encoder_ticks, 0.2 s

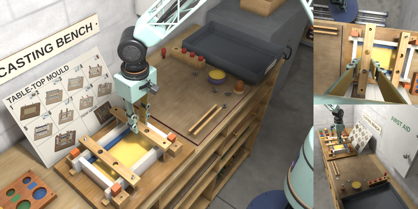R joints -36 34 104 0 43 37, 635 442 154, 0 0 -100, 3 100 0, 34. Torso joints 131. Camera 85 977 996, 47 -54 -70, -76 -65 0
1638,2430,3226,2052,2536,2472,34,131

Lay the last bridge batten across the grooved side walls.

1636,2436,3234,2047,2520,2478,29,131
